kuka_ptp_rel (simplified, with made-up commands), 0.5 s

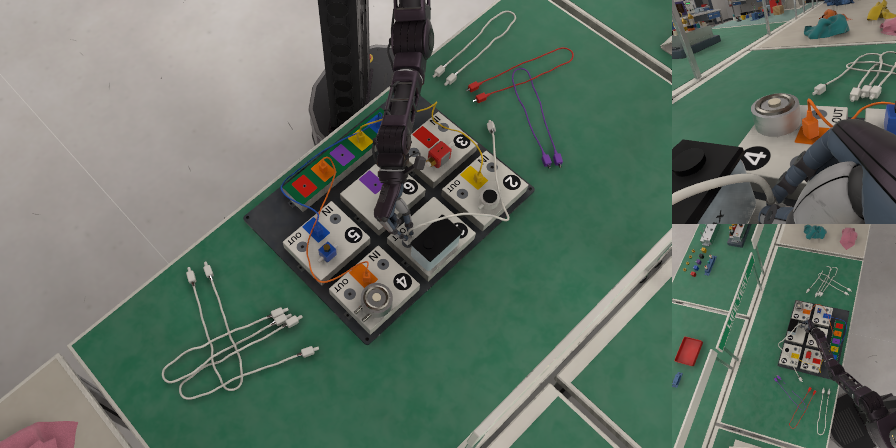R joints 10 41 96 53 0 -38 45, 132 -805 78, 58 -45 -68, -64 -76 -4, 0, tips 14 32 104, 14 47 105, 6 38 53, -8 35 47, -18 35 43. Torso joints 734. Base. Camera 142 -1471 1486, -11 43 -90, 99 13 -5

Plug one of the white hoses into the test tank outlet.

PTP_REL {A1 -0.03, A2 0.27, A3 0.01, A4 -1.35, A5 -0.04, A6 1.07, A7 0.03}
GRIP(0.3)
SET_thumb({thumb_x 0.4, thumb_y 0.6, thumb_z -0.5})
SET_index({index_x -0.1, index_y -1.4, index_z 0.0})
